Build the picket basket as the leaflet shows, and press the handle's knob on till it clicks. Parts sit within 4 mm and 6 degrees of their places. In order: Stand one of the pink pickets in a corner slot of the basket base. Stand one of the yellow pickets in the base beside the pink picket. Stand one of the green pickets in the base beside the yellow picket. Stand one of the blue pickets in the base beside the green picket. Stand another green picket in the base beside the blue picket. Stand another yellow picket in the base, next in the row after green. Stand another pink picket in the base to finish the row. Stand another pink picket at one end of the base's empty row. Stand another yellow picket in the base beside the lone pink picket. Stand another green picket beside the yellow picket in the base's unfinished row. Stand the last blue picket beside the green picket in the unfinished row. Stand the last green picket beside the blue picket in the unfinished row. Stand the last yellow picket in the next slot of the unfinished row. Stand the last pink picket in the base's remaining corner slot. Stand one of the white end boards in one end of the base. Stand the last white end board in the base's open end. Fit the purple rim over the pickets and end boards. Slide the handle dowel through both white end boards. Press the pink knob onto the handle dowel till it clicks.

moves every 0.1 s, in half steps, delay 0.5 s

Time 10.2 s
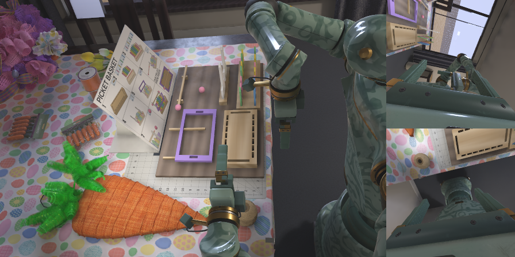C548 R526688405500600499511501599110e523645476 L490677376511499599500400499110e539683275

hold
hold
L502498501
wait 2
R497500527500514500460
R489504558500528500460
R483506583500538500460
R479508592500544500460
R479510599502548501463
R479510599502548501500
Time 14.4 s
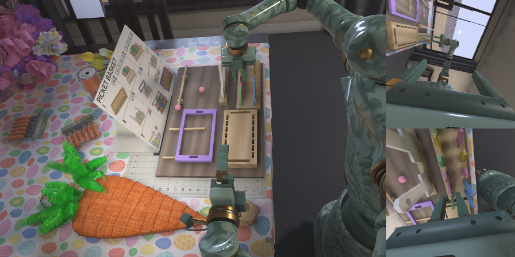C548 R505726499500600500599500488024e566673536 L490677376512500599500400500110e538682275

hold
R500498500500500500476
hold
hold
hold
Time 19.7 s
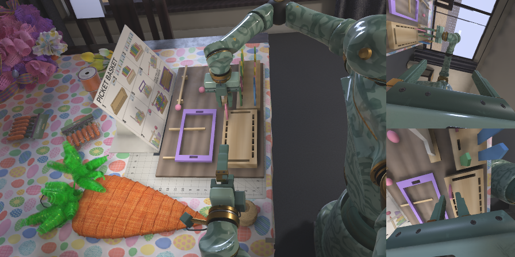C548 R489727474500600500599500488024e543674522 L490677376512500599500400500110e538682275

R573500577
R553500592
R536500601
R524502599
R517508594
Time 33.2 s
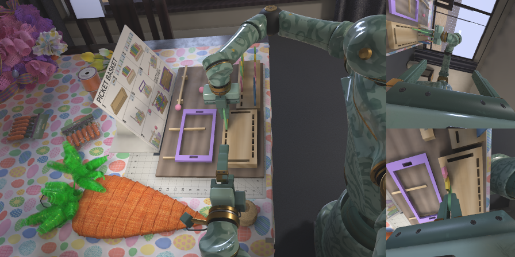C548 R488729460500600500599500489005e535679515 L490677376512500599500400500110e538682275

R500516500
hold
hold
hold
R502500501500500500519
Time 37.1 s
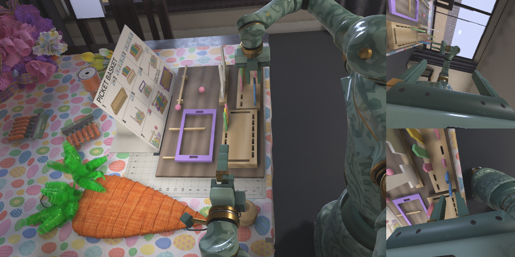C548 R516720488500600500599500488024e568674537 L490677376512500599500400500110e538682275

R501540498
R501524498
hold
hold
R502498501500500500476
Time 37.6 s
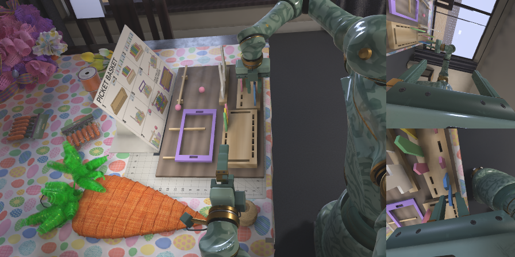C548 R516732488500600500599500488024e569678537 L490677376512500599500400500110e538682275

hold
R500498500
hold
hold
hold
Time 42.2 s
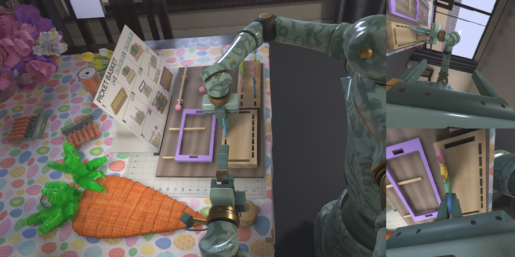C548 R487733453500600500599500489006e530681509 L490677376512500599500400500110e538682275

hold
hold
hold
R500494500
R500470500
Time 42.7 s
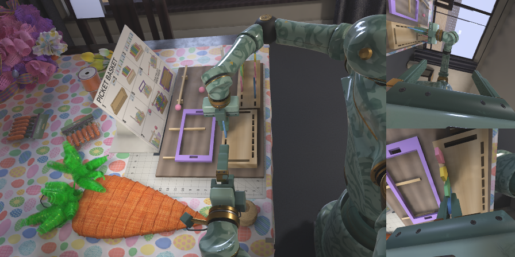C548 R486735453500600500599500489008e531683509 L490677376512500599500400500110e538682275

R502442501
R504424506
R506422513
R514442532
R525468557501500498500
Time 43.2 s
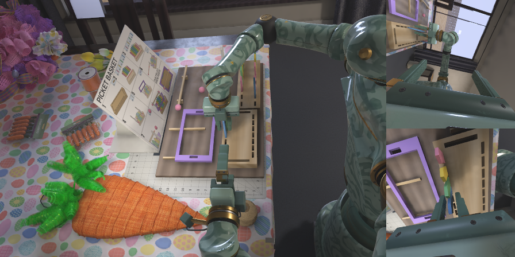C548 R486735453500600500599500489024e531683510 L490677376512500599500400500110e538682275

R535486577
R540496589
R541498596
R541500598
R536500599
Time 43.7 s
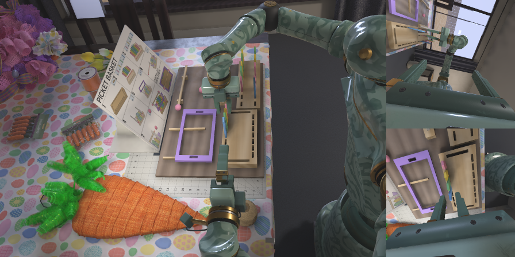C548 R489718458499600500599501489024e533673512 L490677376512500599500400500110e538682275

R531498601
R526498604
R522500604
R519502599
R517506588500502500500
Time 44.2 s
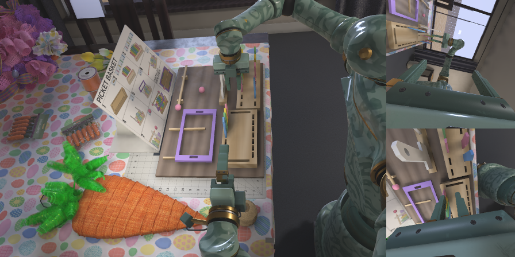C548 R499717483500600500599500489024e551672528 L490677376512500599500400500110e538682275

R511518563
R507526536
R504518514503500499500
R501506503
hold
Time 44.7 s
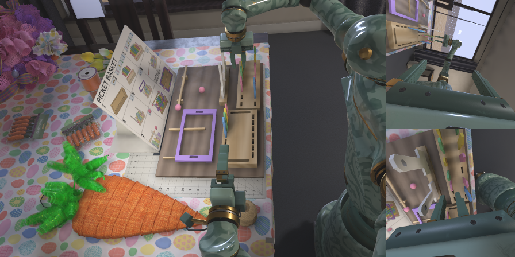C548 R506717511500600500599500489024e570672537 L490677376512500599500400500110e538682275

hold
R501518498
R503540499
R502550501
R502548501
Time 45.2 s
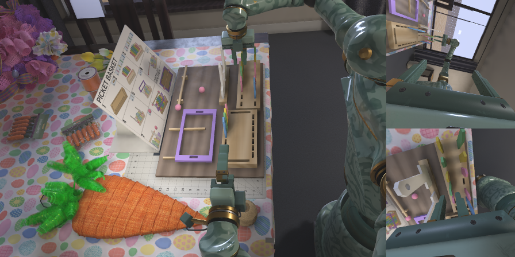C548 R507721518500600500599500488024e575674538 L490677376512500599500400500110e538682275

R503544499
R503536499
R500520500
hold
hold
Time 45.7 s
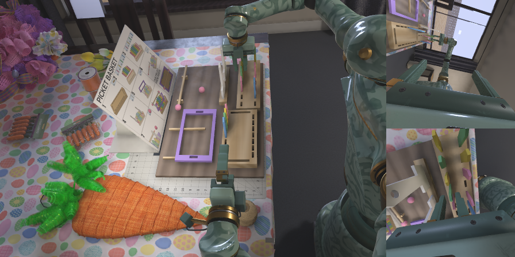C548 R507730518500600500599500488024e575676539 L490677376512500599500400500110e538682275

R502498501500500500476
R502498501
hold
hold
hold
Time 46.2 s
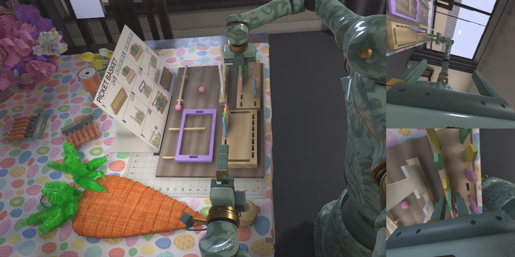C548 R507737518500600500599500488024e575678539 L490677376512500599500400500110e538682275

hold
R500476500
R500450500
R500428500
R501412498
R501402496
R499400491
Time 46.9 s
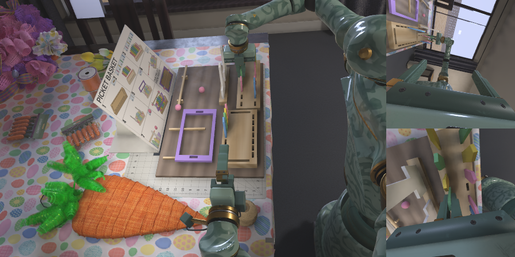C548 R507736518500600500599500488005e576678539 L490677376512500599500400500110e538682275

R496414473
R491434451
R488462424
R483484406
R482496397
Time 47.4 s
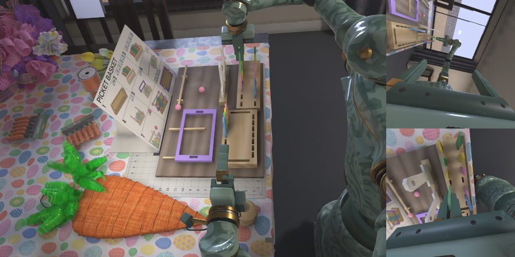C548 R507714517500600500599500488005e575673538 L490677376512500599500400500110e538682275

R478498396
R476500397
R472502396
R469502397
R467500398
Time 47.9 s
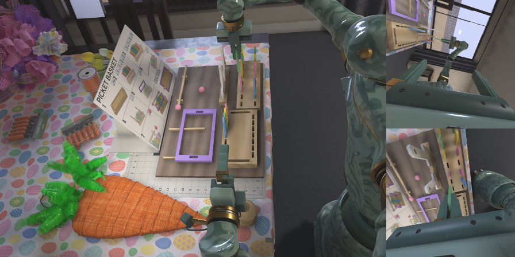C548 R503701499501600501599500488005e564667534 L490677376512500599500400500110e538682275

R467500398
R466502400499498502500
R466510406
R471522418
R478544446
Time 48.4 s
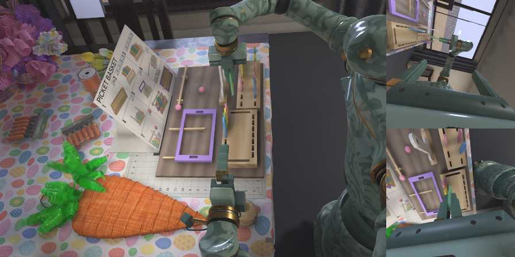C548 R496701470501600501599499488005e544665523 L490677376512500599500400500110e538682275

R487568475
R496586499497500501500e498566506
R500592513
R501578515
R502554511
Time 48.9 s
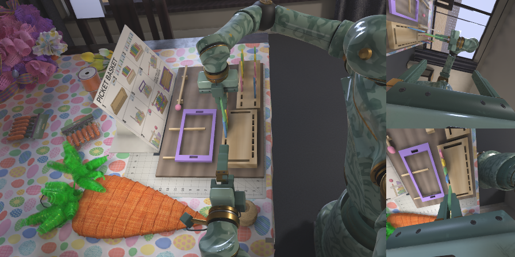C548 R487705446501600501599499489005e527666504 L490677376512500599500400500110e538682275

R503526505
hold
R502500501
hold
R500500500500500500506
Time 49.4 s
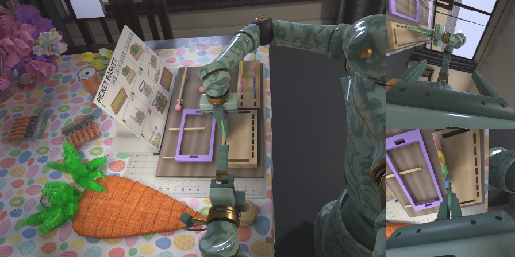C548 R486727446501600500599499489005e527680504 L490677376512500599500400500110e538682275

R498504499
R498510499
R500514500
R501518498
R503522499
R502524501
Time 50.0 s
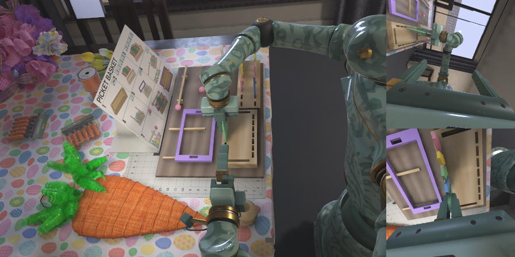C548 R486729446500600500599500489005e527682505 L490677376512500599500400500110e538682275

R502514501
hold
R500500500
hold
R500500500499500502519
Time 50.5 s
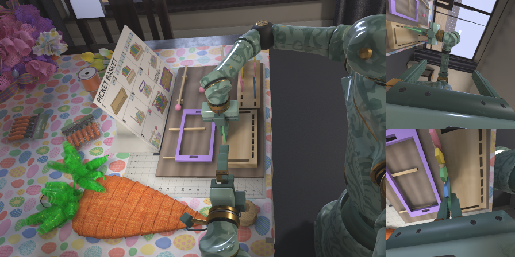C548 R486734446500600500599500489005e527685504 L490677376512500599500400500110e538682275

hold
R502500501500500500500
hold
R500494500
R500472500
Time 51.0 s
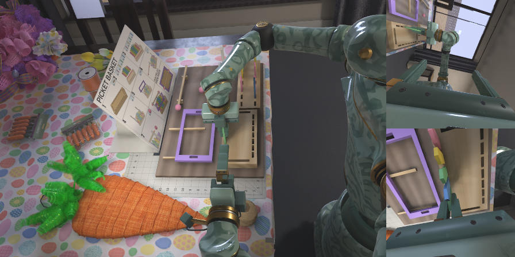C548 R486735446500600500599500489005e527686504 L490677376512500599500400500110e538682275

R502444501
R503426503
R506424513
R513444532
R521466551
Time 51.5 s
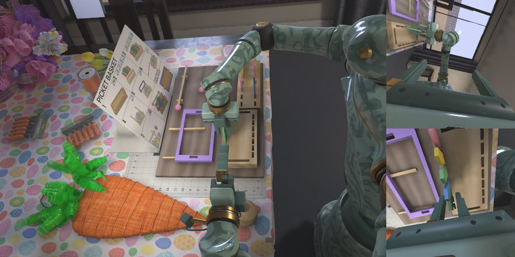C548 R486735446500600500599500489024e528686504 L490677376512500599500400500110e538682275

R528484573e545498555
R534496587
R538500595
R538500595
R536498594
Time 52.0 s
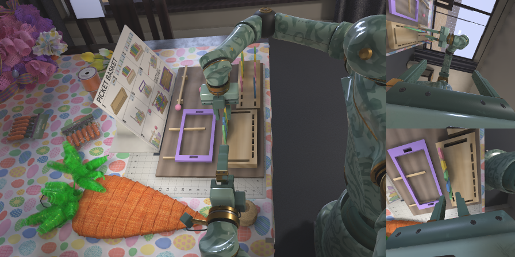C548 R488718451500600500599500489024e529675507 L490677376512500599500400500110e538682275

R533498596
R531500597
R526500597
R521498600
R519498601
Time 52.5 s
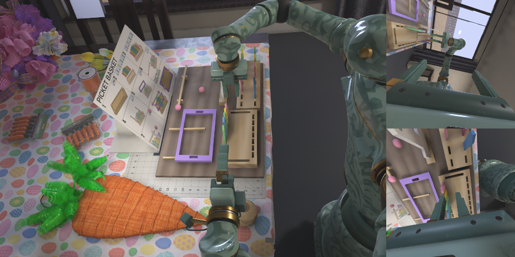C548 R497717475500600500599500489024e545675524 L490677376512500599500400500110e538682275

R517500601
R516500596
R514504589
R513514574
R509528547
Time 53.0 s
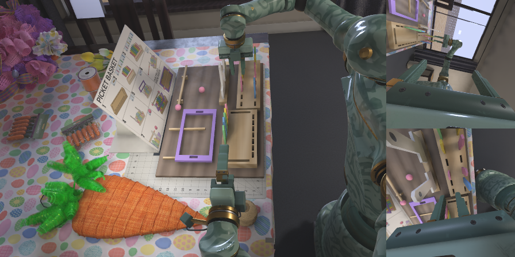C548 R504717502500600499599500489024e565674535 L490677376512500599500400500110e538682275

R505534523
R502522507
R501506503
hold
R500498500500502500500
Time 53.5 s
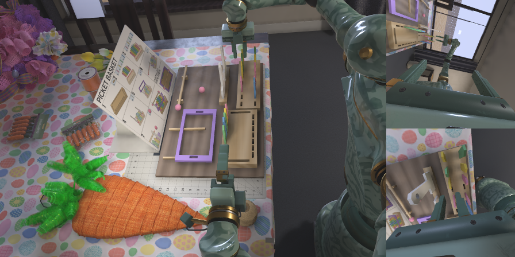C548 R508719526500600499599500489024e577674539 L490677376512500599500400500110e538682275

hold
R501502498
R503518499
R503534499
R503542499
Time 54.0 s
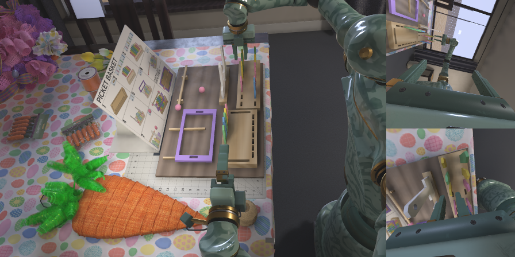C548 R508723528500600500599500489024e579676539 L490677376512500599500400500110e538682275

R501544498
R501538498
R500530500
R502516501
hold
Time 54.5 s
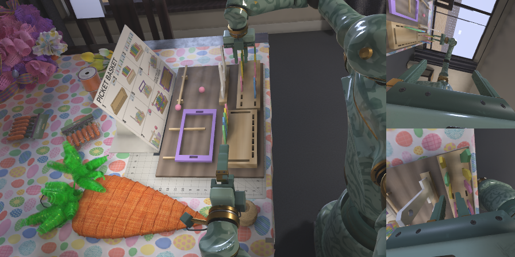C548 R508728527500600500599500488024e579677539 L490677376512500599500400500110e538682275

hold
R501500498500500500476
hold
hold
R502498501
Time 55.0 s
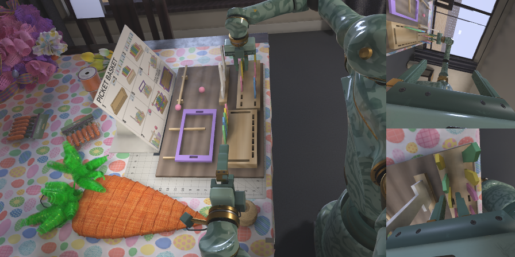C548 R508736528500600500599500488024e579679539 L490677376512500599500400500110e538682275

hold
hold
R500476500
R500452500
R502430501
R501416498
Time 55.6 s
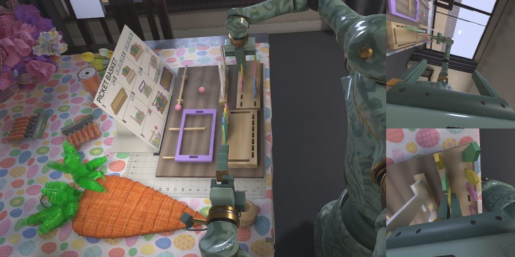C548 R508737527500600500599500488005e579679539 L490677376512500599500400500110e538682275

R500408494
R497404484
R494420460
R491444438
R486470417
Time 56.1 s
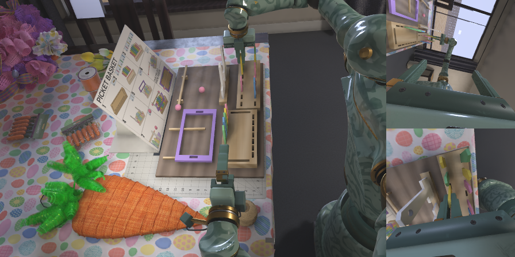C548 R508725528500600500599500488005e579677539 L490677376512500599500400500110e538682275

R484488404500500500500
R485498396
R483500395
R480500396
R479500398
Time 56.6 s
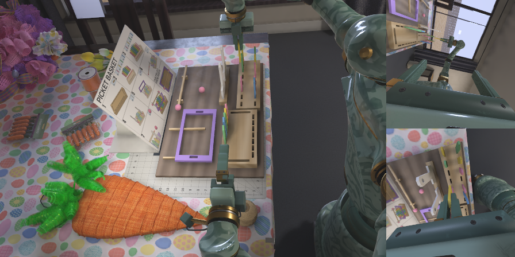C548 R507705517500600500599500488005e573671538 L490677376512500599500400500110e538682275

R475500399
R473500398
R471498399
R470498401
R470500401
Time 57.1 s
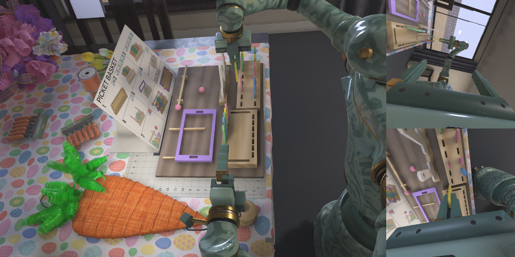C548 R501704489500600500599500488005e557670532 L490677376512500599500400500110e538682275

R470502401
R469506403499498502500
R469516409
R476538433
R484560459e480548470
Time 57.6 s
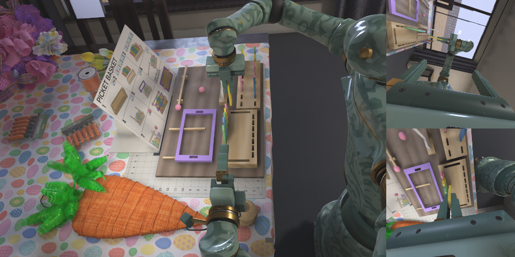C548 R493704461501600500599499488005e537669517 L490677376512500599500400500110e538682275

R492578487e494562494
R497586508
R502572513
R502552511
R502526507
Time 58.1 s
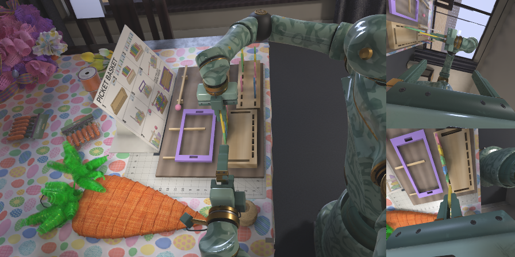C548 R486710438500600501599500489005e523671498 L490677376512500599500400500110e538682275

hold
hold
hold
R501506498500500500506
R499512497
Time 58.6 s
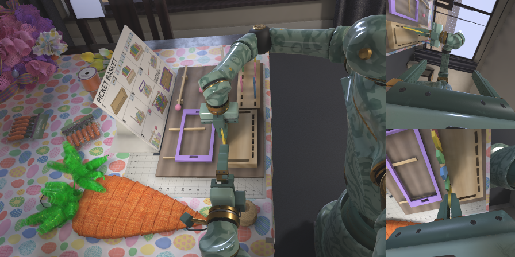C548 R485729439500600500599500489005e524684498 L490677376512500599500400500110e538682275

R499514497
R501516498
R502520501
R502522501
R500516500
hold
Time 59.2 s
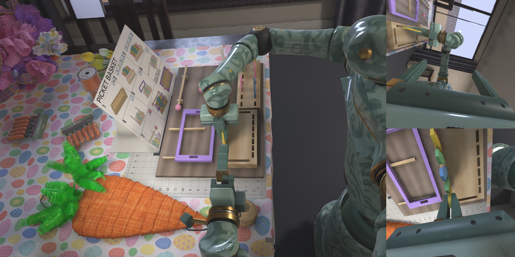C548 R485730439500600500599500489005e524686498 L490677376512500599500400500110e538682275

hold
R502498501500500500519
hold
hold
hold
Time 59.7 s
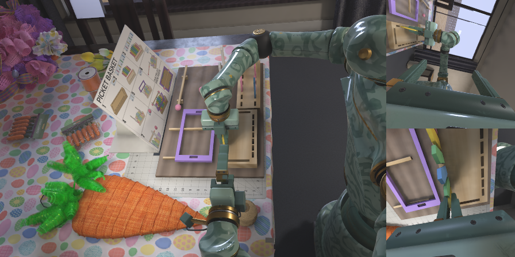C548 R485736439500600500599500489005e524689498 L490677376512500599500400500110e538682275

R500494500
R500470500
R502444501
R504428506
R506426513e503460509
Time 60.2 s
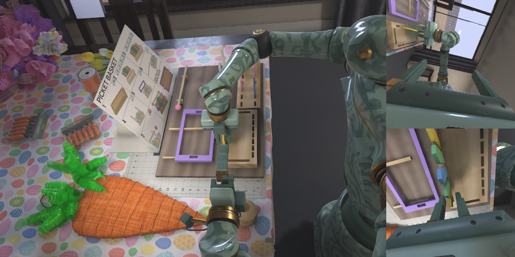C548 R485736439500600500599500489024e524689498 L490677376512500599500400500110e538682275

R512444534
R521468556
R529486577
R533496591
R534498598
